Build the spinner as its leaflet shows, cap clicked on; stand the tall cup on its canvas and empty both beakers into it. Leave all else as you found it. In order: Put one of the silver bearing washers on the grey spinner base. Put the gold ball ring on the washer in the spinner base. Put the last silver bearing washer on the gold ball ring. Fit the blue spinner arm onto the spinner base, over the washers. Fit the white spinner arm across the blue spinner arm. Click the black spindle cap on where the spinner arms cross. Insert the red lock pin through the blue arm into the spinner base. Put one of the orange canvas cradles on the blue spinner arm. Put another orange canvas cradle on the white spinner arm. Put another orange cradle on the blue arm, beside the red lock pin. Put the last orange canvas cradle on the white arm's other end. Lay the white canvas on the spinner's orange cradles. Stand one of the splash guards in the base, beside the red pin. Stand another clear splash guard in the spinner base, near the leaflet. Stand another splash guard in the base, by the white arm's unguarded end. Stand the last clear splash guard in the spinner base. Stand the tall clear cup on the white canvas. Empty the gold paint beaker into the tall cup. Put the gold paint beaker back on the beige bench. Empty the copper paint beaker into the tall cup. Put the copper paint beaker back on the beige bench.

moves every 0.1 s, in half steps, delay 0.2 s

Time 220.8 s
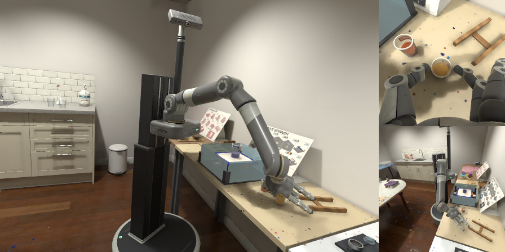C511 R621613477545571555579498438047t500463676i530621660m500533679r470625657e547498498

Rt500504499i500503497m500494498r500499501
Rt500507498i500499500m500487496r500494505
Rt500512495i500496503m500479492r500493506
Rt500514495i500494505m500478492r500492506
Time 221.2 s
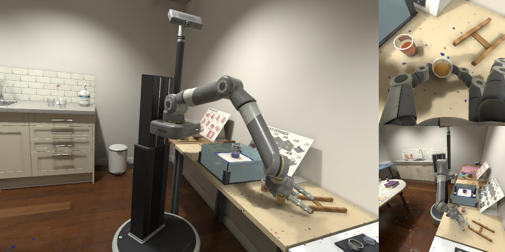C511 R621613477545571555579498438037t500468676i530620661m500528678r470623658e547498498

Rt500515496i500495504m500478493r500492506
Ri500496503r500492506
Rt500514496i500496502r500492505
Ri500497502r500492505
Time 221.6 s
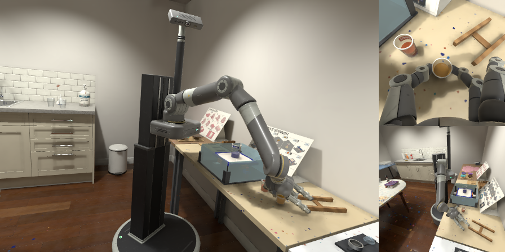C511 R621613477545571555579498438035t500469675i530612668m500528678r470613666e547498498

Ri500498501r500492505
R500496500i500495503r500492505
R500484500i500495503r500492505
R498466499i500495503r500492504
